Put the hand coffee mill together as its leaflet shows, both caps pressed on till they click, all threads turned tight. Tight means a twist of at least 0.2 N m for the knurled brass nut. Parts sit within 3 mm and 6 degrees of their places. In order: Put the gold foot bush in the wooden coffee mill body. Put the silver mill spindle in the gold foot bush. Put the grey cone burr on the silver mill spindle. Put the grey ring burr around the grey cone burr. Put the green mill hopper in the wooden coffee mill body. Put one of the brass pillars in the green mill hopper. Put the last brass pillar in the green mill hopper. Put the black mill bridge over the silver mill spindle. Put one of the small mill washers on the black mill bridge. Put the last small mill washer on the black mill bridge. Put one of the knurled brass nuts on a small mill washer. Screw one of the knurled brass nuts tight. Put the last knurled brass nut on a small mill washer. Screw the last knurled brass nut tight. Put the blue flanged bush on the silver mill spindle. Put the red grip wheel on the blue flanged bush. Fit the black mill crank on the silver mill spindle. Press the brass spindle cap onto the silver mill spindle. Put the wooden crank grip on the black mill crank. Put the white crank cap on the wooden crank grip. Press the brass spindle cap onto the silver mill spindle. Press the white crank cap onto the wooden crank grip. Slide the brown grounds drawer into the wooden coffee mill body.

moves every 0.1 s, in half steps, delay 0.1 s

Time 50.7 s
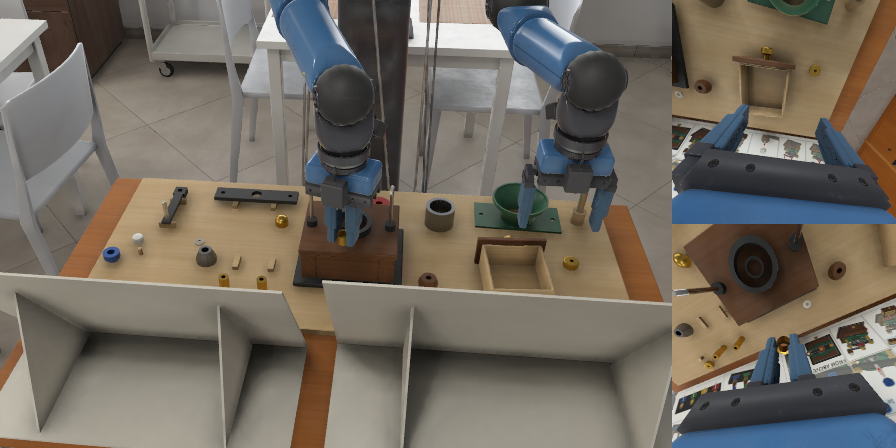C539 R501661440500600500594500465018e480589516 L581661447500600500600500492094e573608527

R509500549 L530494554
R512506577 L545492581
R515510595 L558490599500500500460
R513522595500498500500 L563494607500500500460
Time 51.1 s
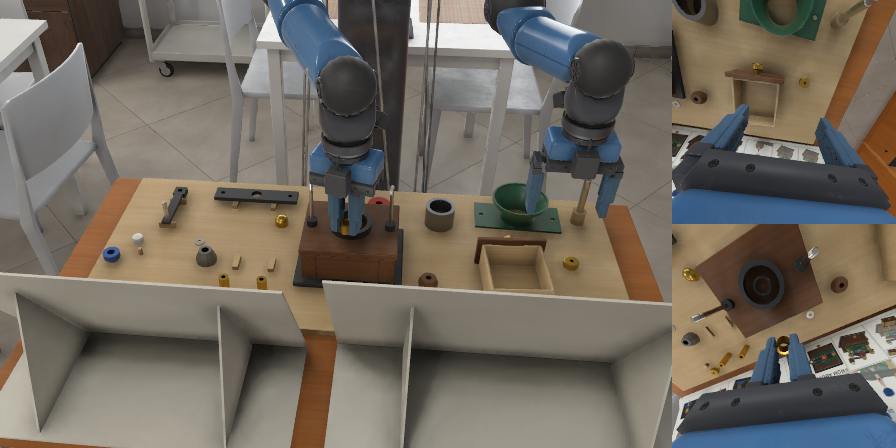C539 R503662449500600500594500465018e479599526 L587660457500600500600500492094e575612536

R510534579 L563498607500502500460
R504542546 L563506605
R501540516 L559512595
R498524502 L542520568502500500460
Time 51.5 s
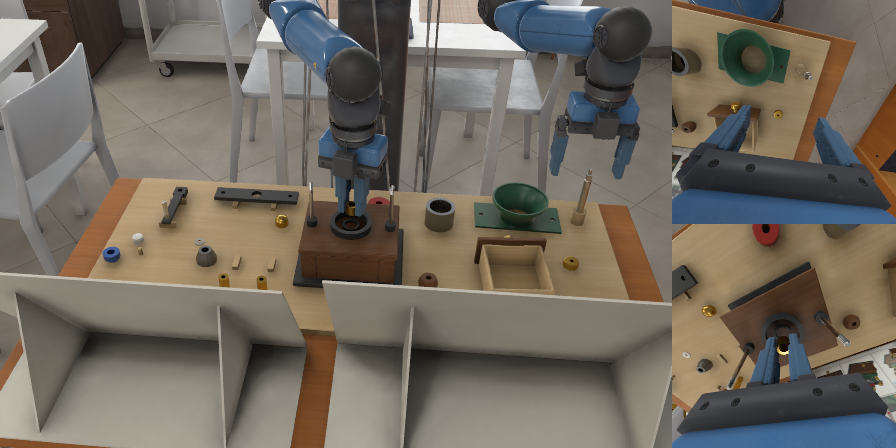C539 R505670466500600500594500466018e477609541 L603659484499600499600500491074e575619559

L525524536502500500460
R500500498 L513516516
hold
hold
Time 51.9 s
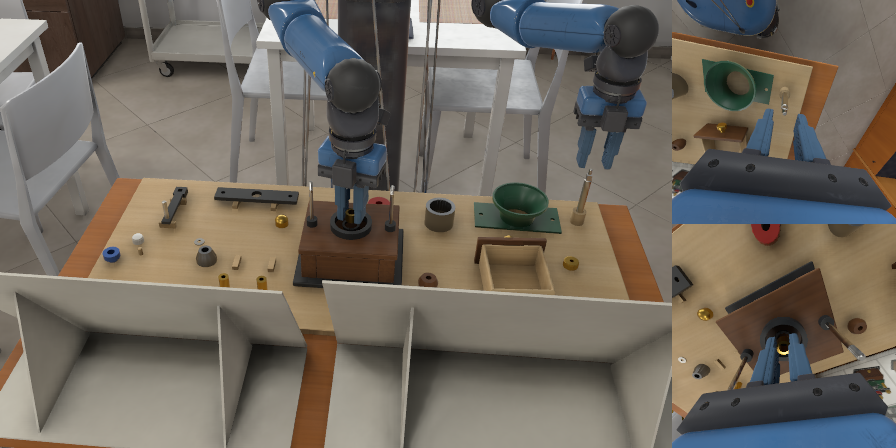C539 R505672466500600500594500466018e477609541 L607663491499600500600501491027e574620562

L498500500
hold
L500500500
hold
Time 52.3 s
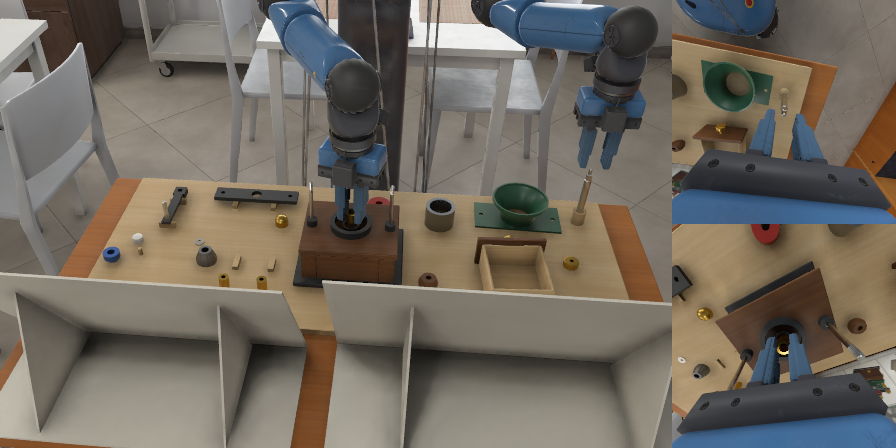C539 R505672466500600500594500466018e477609541 L607663491500600500600500491027e574620562

R498500502
R498504502
R500508502
R500510500
R500510500
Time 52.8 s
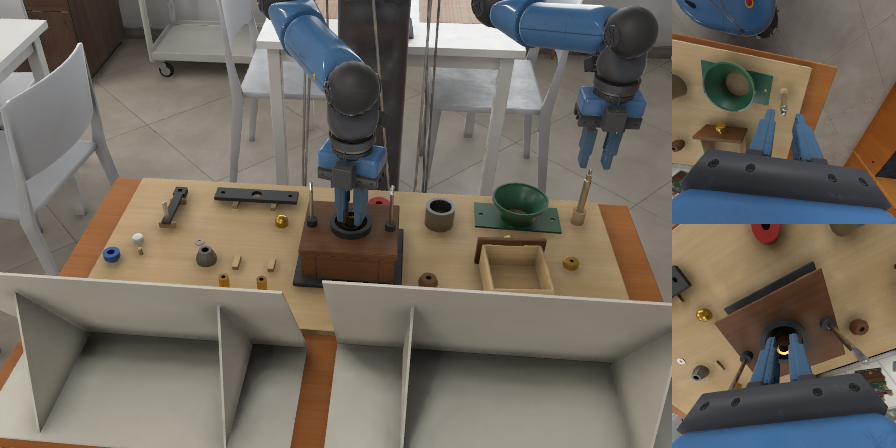C539 R505673466500600500594500466018e477609541 L607663491500600500600500491027e574620562

R500510500
hold
hold
hold
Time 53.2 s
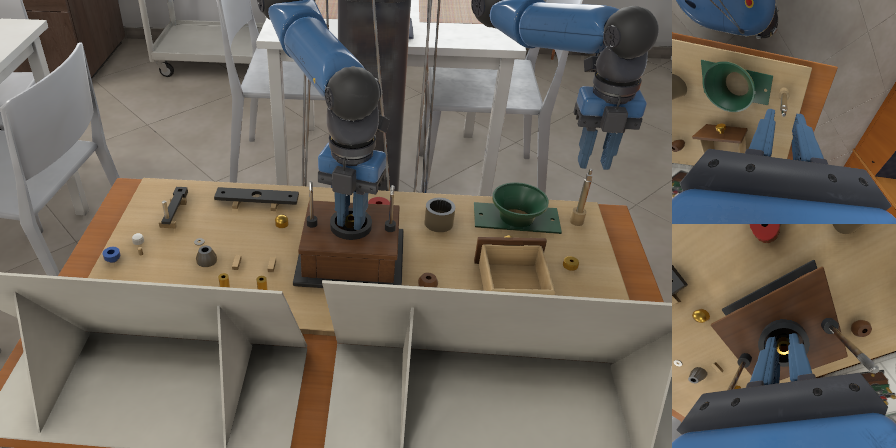C539 R505675466500600500594500466018e477609541 L607663491500600500600500491027e574620562

L501516504500498500500
L499536506
L499552504500498498500
L500558500
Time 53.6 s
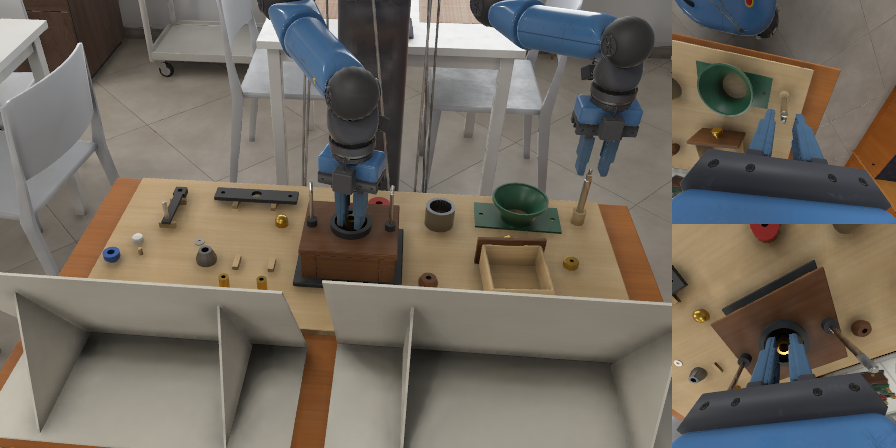C539 R504675466500600500594500466018e477609541 L607669492500600500600500492027e573620563

L500562500500500500500
L500560502
L500546502
R500500502500500500510 L500532500500500500473
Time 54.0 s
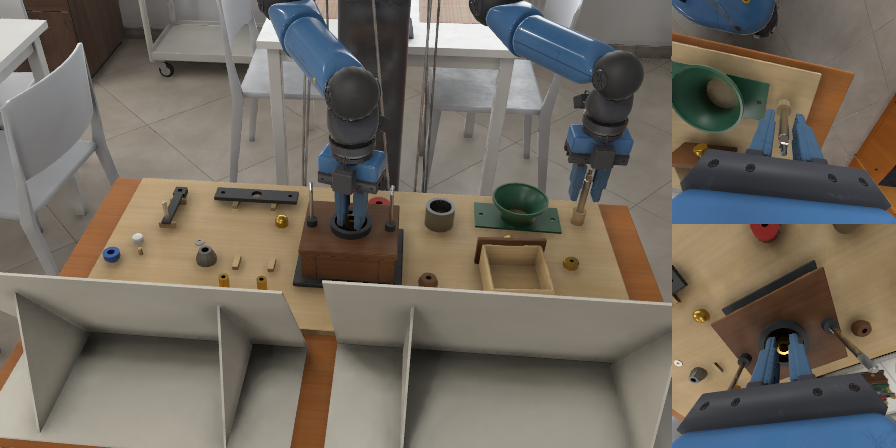C539 R504675466500600500594500466018e477609541 L607682492500600500600500492027e573620564

R500500502500500500506 L500516500
hold
hold
hold
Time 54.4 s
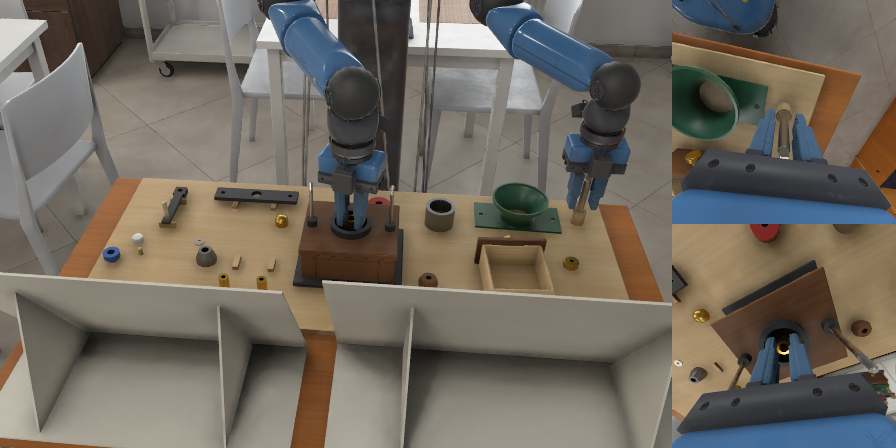C539 R505675466500600500594500466024e477609541 L607685492500600500600500492022e573620563

hold
R500496498 L500496500
R497482494 L500478500
R489468486500498500500 L498456500
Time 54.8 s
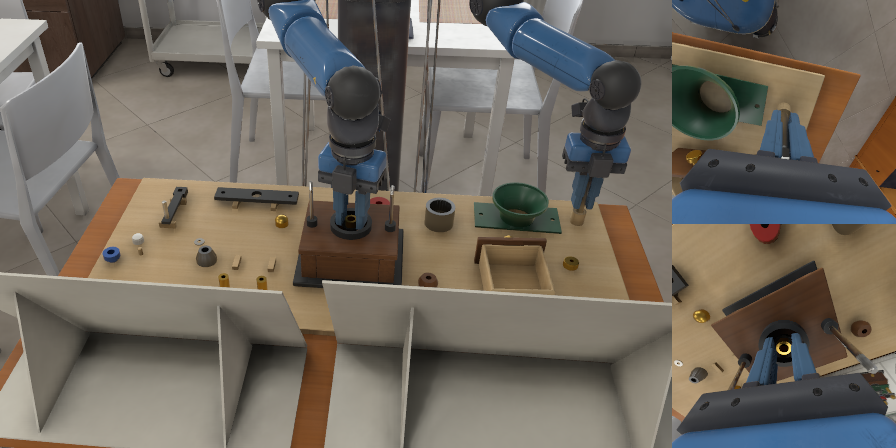C539 R505674466500600500594500466024e477609541 L607685492500600500600500492011e573620563

R464472468500494500500 L492440499
R432486451500490500500 L477432498
R403500454500488500500 L446432491
R385512469500486500527 L414436483
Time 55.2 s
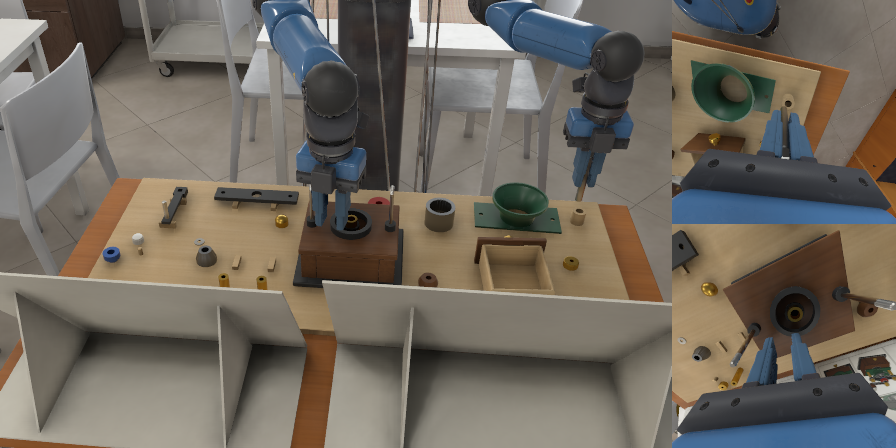C539 R494670458500600500596500471024e474607536 L604671491500600500600500492011e572620564

R378518489500486500500 L395446478
R377520507500484500500 L384456476
R378524522498484500500 L380464474
R384530531498486500500 L379470473
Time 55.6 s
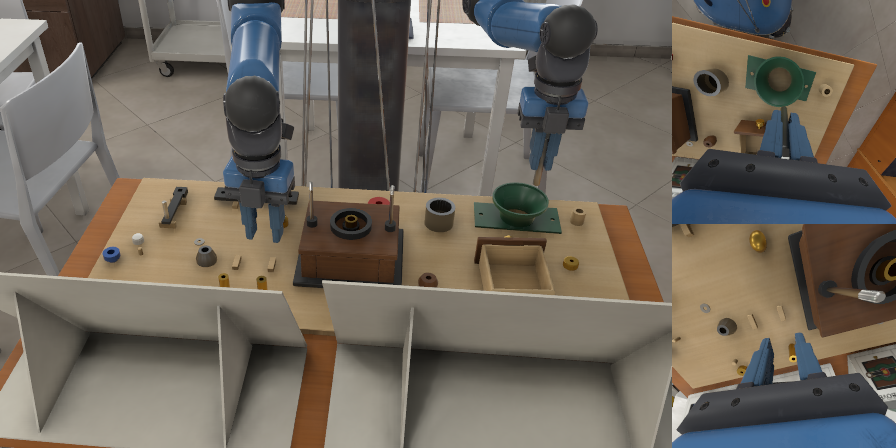C539 R467674457501600500598499482039e465608535 L580660486501600500600499492011e570620564

R395534537500490502500 L379474471
R409538536500492502500 L379476469
R441540525500494502500 L379480469
R474536513500496500500 L378484467
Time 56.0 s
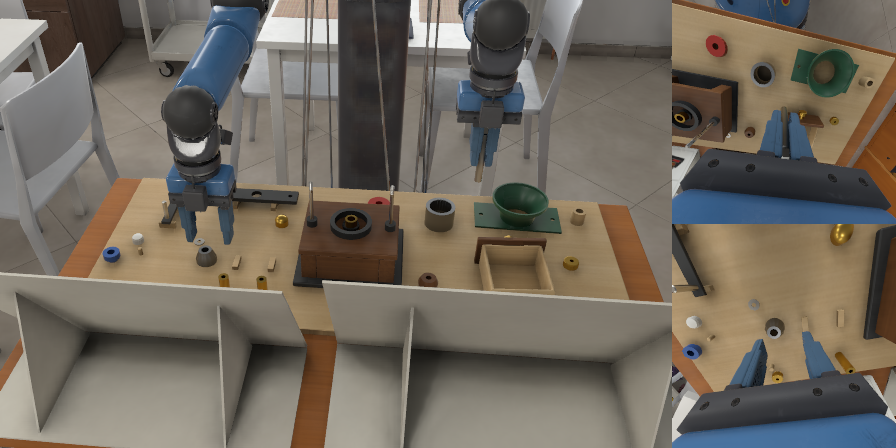C539 R444683464500600500600500490051e456611542 L550654479501600500600499492011e565618554

R493520505 L376488465
L376490465
R500500500 L378496465498502502500
L380504466
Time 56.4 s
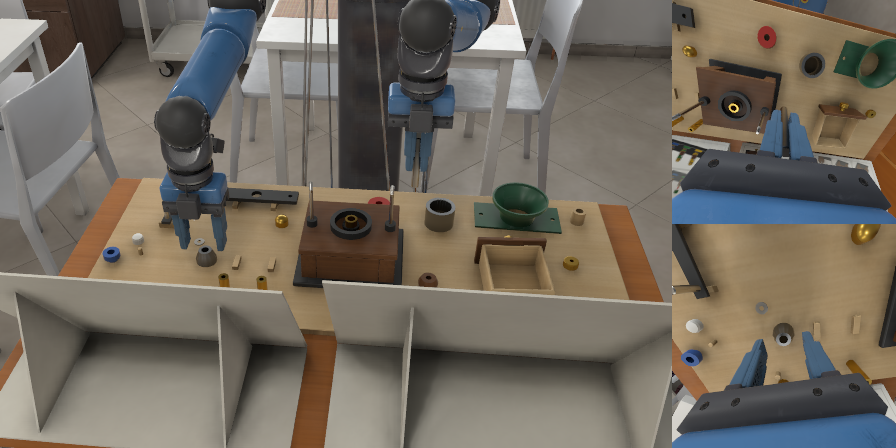C539 R443686465501600500600499491051e455611543 L527652472501600501600500492011e558615545

L393516470
L414530474
L451540484
R502498500 L481540493
